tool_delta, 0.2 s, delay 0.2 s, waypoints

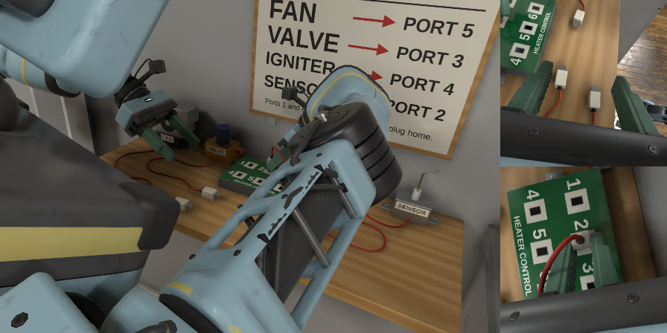R 74 383 704, -51 82 27, 47 0 88, 17. L -116 320 632, 73 57 -38, -47 0 -88, 64. Base. Camera 433, 2 49 87, 100 -5 0

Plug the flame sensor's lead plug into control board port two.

R489501515500499500483 L501499500500500500500 B500500500
